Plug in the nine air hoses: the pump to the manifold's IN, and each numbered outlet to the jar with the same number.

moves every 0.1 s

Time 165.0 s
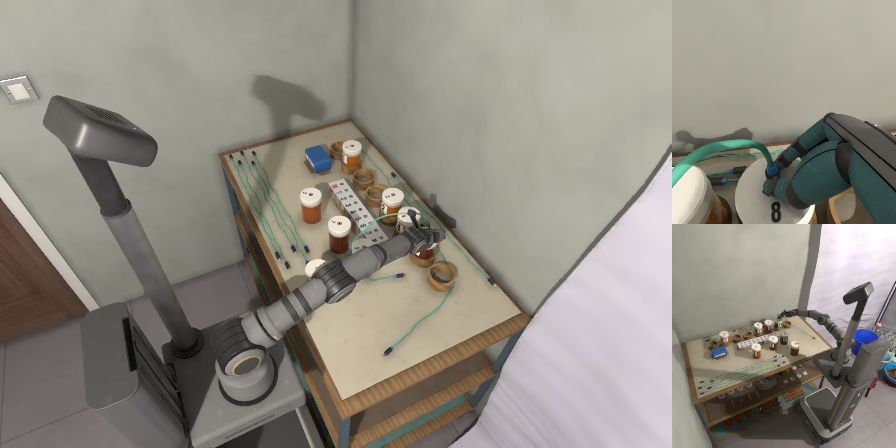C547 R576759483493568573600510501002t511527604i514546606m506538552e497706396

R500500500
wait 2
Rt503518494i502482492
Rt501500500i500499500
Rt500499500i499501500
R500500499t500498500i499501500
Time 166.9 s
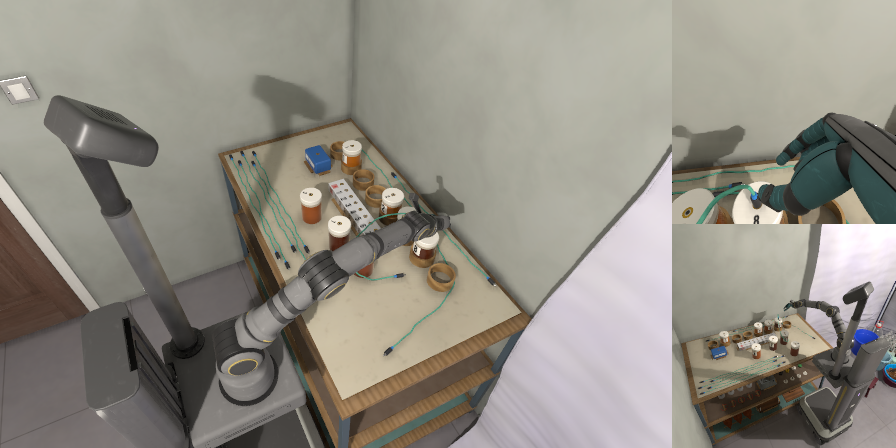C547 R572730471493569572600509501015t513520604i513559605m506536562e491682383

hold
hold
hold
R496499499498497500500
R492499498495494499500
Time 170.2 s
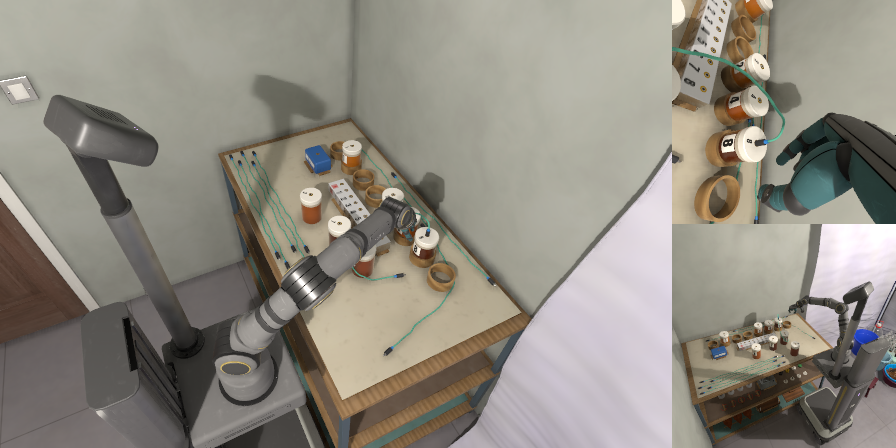C547 R553727454536593494522498597015t513520604i513558605m506536562e485671370

R500499508499484485500
R499500508500484485500
R498500510501484485500
R497501511502484485500
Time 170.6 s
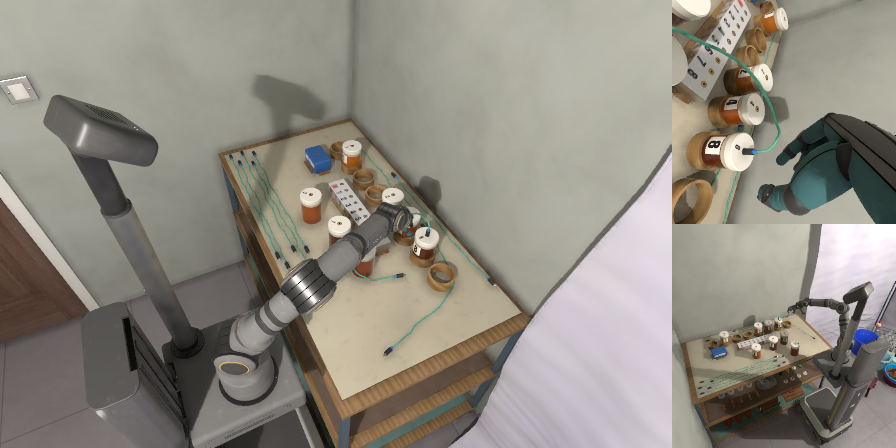C547 R553727458553585502503496600015t513520604i513558605m506536562e485671368

R496505512502483486500
R496511512503484486500
R496529510503487489500
R497546508503491492500
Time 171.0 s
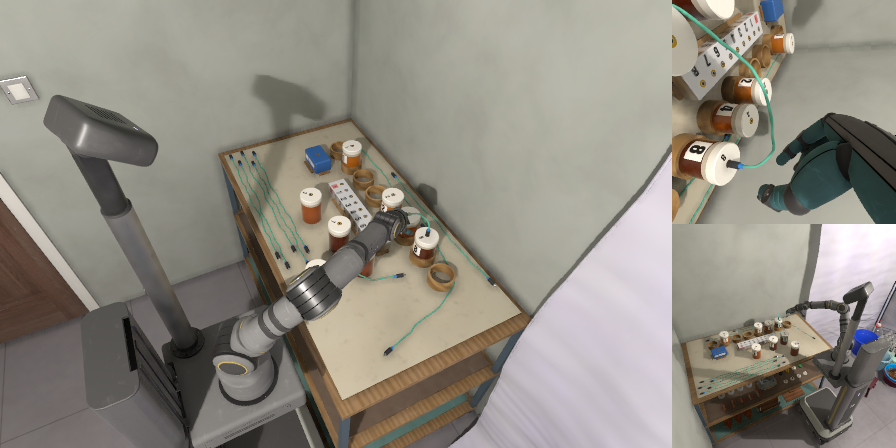C547 R552730462565574516483494598015t513520604i513558605m506536562e488673366

R498560504501495496500
R499564502
R499565500
R499565500
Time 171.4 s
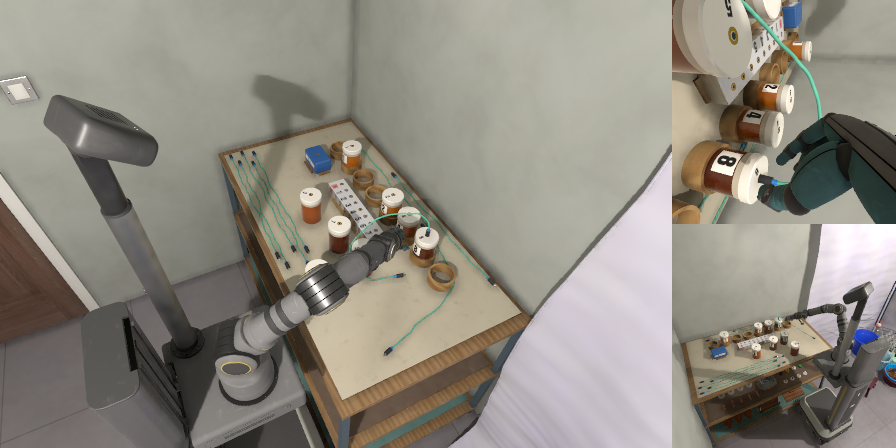C547 R552752464567572519478494597015t513520604i513558605m506536562e492678372

R500564499
R500563499
R500556499
R500548499
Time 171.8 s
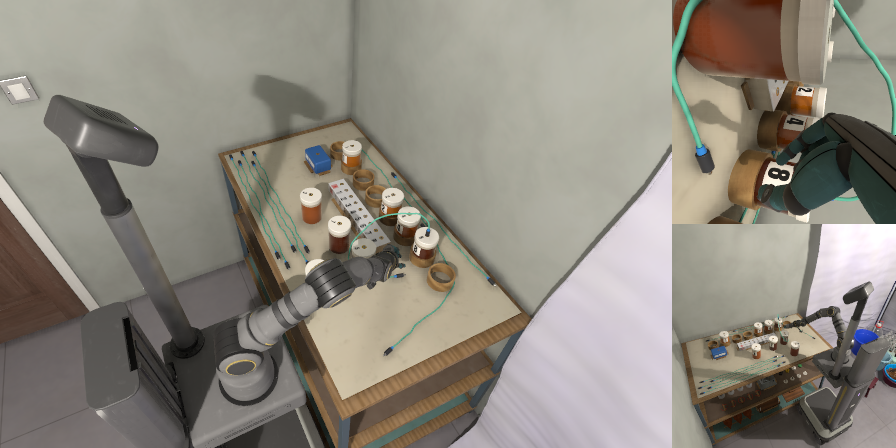C547 R552774464566572519478494597015t513520604i513558605m506536562e496687381

R500535499
R500526499
R500514500
hold
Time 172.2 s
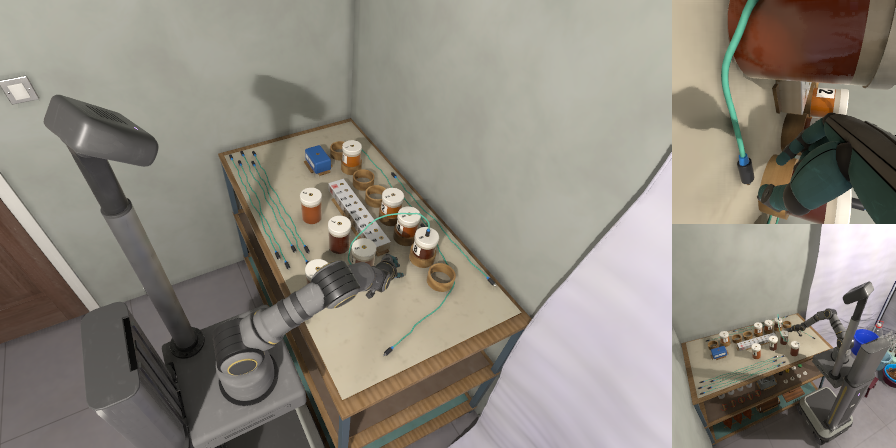C547 R552784464567572519478494597015t513520604i513558605m506536562e498693385

hold
hold
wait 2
R500507498500501500500
R500514497
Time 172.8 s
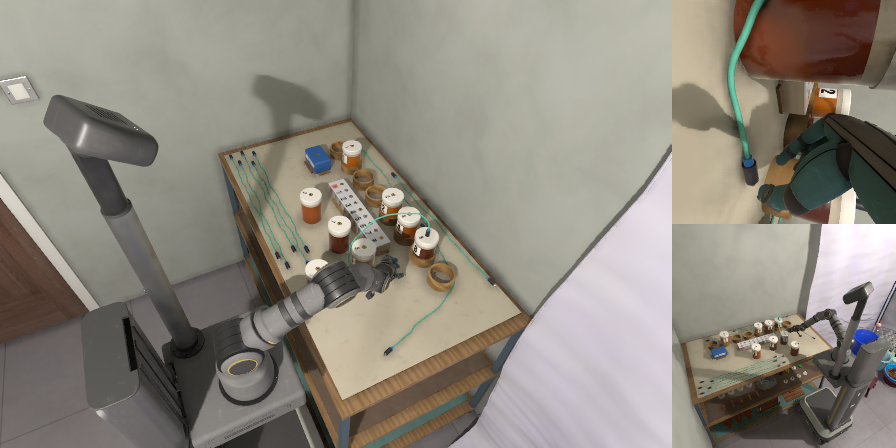C547 R552786464567572519479494598015t513520604i513558605m506536562e498693385

R500517497500501499500
R500514498
R500510500
R500508500
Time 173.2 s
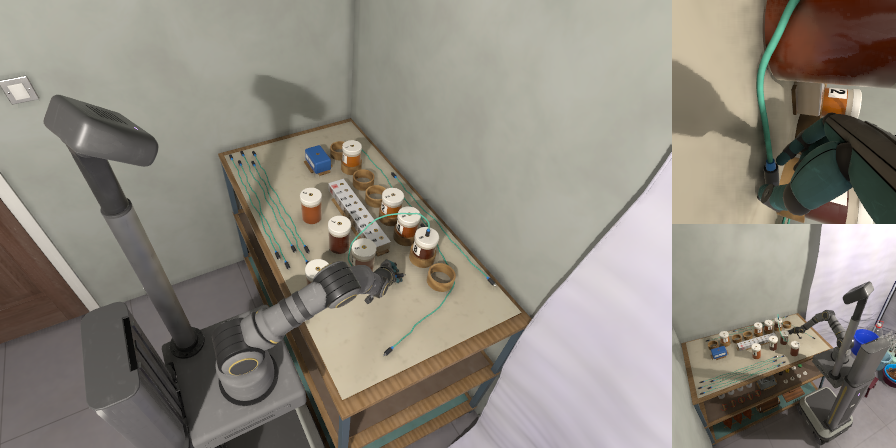C547 R552791463567571519479494598015t513520604i513558605m506536562e499697387

hold
hold
hold
Rt501502500i500497500
Rt501504500i500495500
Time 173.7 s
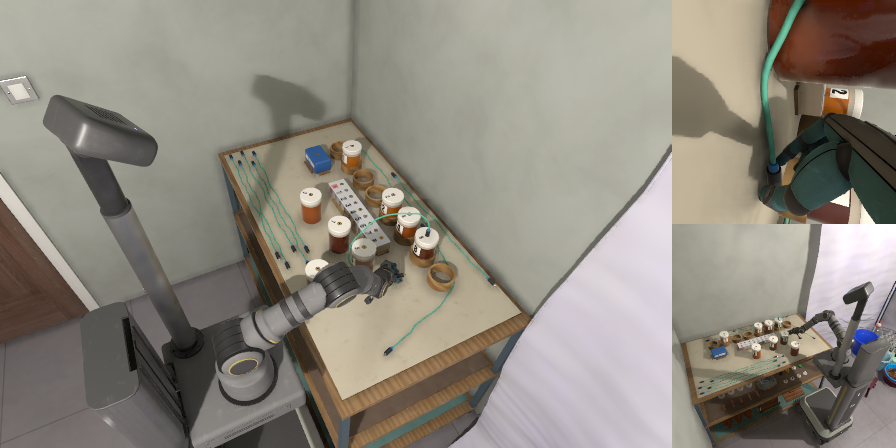C547 R551791463568571518480494598014t511521604i513557605m506537562e499697388

R501502499
Rt502504500i501495500
Rt502504500i501495500
Rt502504500i500495500
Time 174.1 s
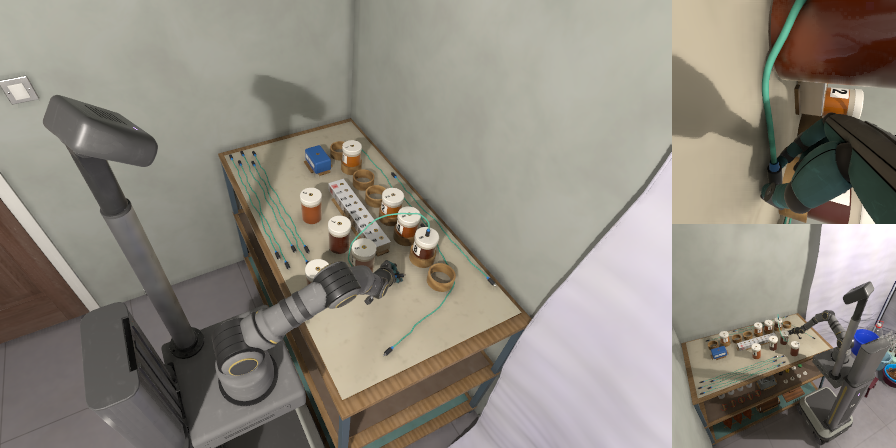C547 R552791463568571518480494598009t511523604i513552606m506537562e499697388

Rt502505500i500495500
Rt502505500i500494500
Rt502506500i501494500
Rt502504500i501494500
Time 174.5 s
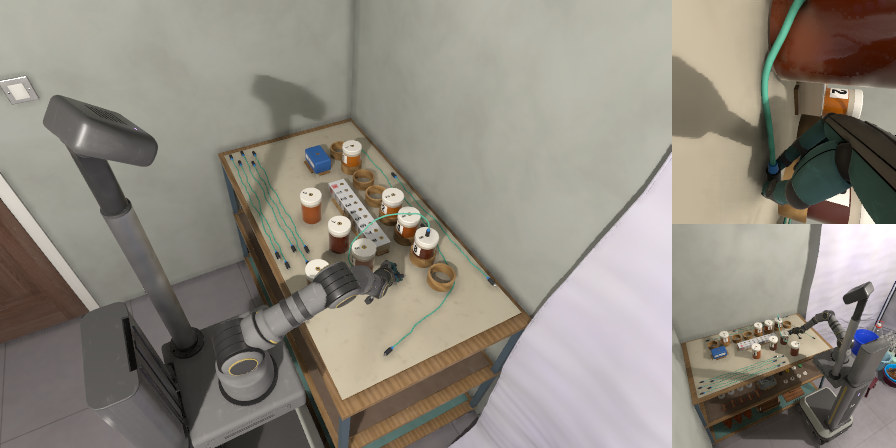C547 R552791463568571519479494598005t511525605i513549607m506537562e499697388

Rt503510497i502489496m500500499
R500502500t504519493i504480491m500500497
Rt505527488i505474485
Ri505477486m500500497
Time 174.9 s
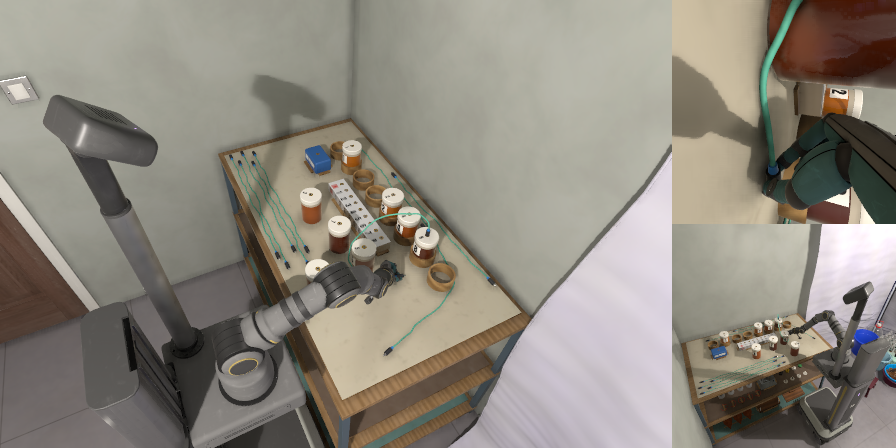C547 R552791463568571519479494598002t511527604i513547606m506537559e499697388

R500502499500500501500t505529488i506473486m500500497
Rt505528489
Rt505527489m500500497
hold
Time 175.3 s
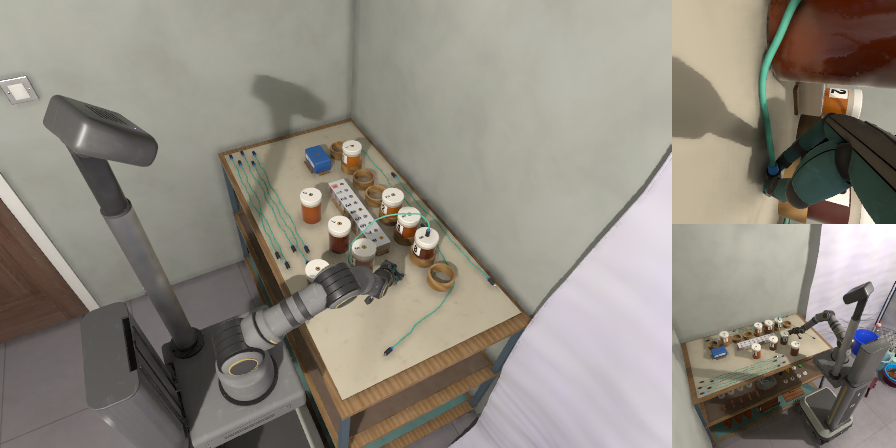C547 R552791463567571519480493598002t510527605i513547606m506537556e499697387

hold
Rm500500498
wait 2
R500497499m500501498
R500491499
R500478499500501501500
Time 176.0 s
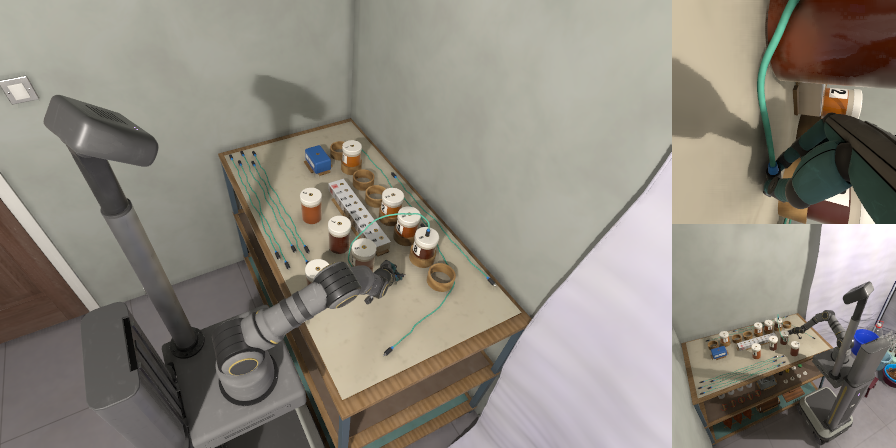C547 R551790463567572519480494598003t510527604i513547606m506538553e499697387

R499464500t505521493i504479491
R497450500501502501500t504514496i502486495
R495441500501503502500
R492436500502505504500
